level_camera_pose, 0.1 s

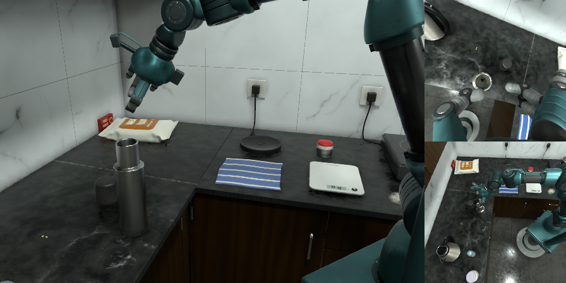R -190 223 825, -53 83 18, 0 -22 98, 34, tips 0 -27 129, 35 102 130, 12 25 130, -12 25 130, -35 102 129. Camera 571, 0 36 93, 100 -1 0
R452556456447583518500478598034t500500500i500500500m500500500r500500500l500500500

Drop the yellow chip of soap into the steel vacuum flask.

R454553457447583518500478598034i500501500l500500501
